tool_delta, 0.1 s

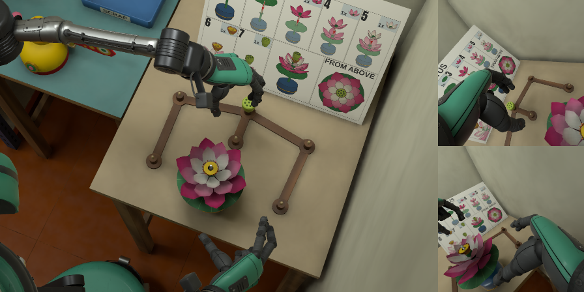R 36 1162 273, -14 51 85, 97 -8 21, 96, tips 15 -12 123, 23 106 124, 6 106 125, -10 40 66, -21 39 60. L 41 1131 521, 7 98 -19, -93 0 -37, 61, tips 15 -5 124, 23 -81 126, 6 -81 126, -10 -40 66, -21 -39 60. Base. Camera 1343, 1 93 36, 100 -1 0

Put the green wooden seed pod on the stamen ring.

R472503536516500496500t500500500i500500500r500500500l500500500 L469472516502492482486t500489500i500504500m500504500r500500499l500500500 B500500500
